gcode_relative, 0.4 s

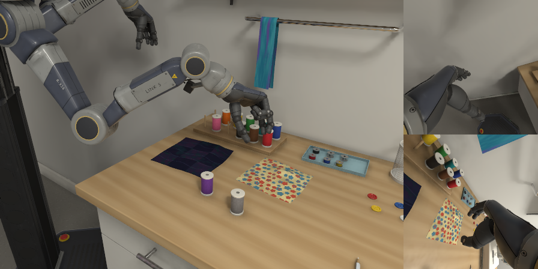R 647 -373 1025, 28 -42 -86, 87 50 4, 54, tips 15 12 124, 24 81 126, 6 81 125, -10 40 65, -21 39 59. L 384 92 1171, 4 -6 -100, -46 -88 4, 96, tips 15 12 123, 21 -106 124, 4 -106 125, -13 -107 122, -28 -104 102. Camera 401 -1060 1364, 14 89 -43, 99 -15 0

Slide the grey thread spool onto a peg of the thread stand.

T1 G91 G1 X-46.0 Y-79.4 Z-7.9 A5.4 B2.9 C-7.7 S53.6
T1 M100 (little) 0.2 -0.1 1.0
